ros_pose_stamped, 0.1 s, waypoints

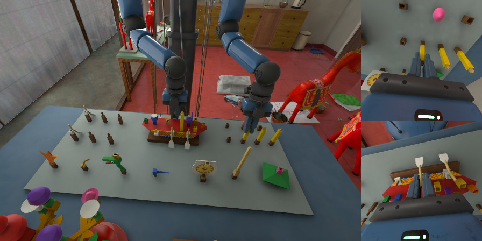R 339 5 81, 0 -1 -100, 0 100 -1, 12. L 405 310 96, 21 0 -98, 2 100 0, 12. Base. Camera 869 53 560, -72 -3 -69, -7 100 4
right_pose: {position: {x: 0.3392, y: 0.0050, z: 0.0808}, orientation: {x: 0.000, y: -1.000, z: 0.003, w: 0.000}}
right_gripper: {position: 0.0115}
left_pose: {position: {x: 0.4048, y: 0.3102, z: 0.0964}, orientation: {x: 0.008, y: 0.994, z: 0.000, w: 0.105}}
left_gripper: {position: 0.0122}
base: {forward: 0.0000, left: 0.0000, turn_left: 0.000}

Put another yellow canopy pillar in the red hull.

right_pose: {position: {x: 0.3394, y: 0.0050, z: 0.0801}, orientation: {x: 0.000, y: -1.000, z: 0.003, w: 0.000}}
right_gripper: {position: 0.0075}
left_pose: {position: {x: 0.4050, y: 0.3102, z: 0.0986}, orientation: {x: 0.002, y: 0.994, z: 0.001, w: 0.108}}
left_gripper: {position: 0.0082}
base: {forward: -0.0005, left: 0.0007, turn_left: 0.000}
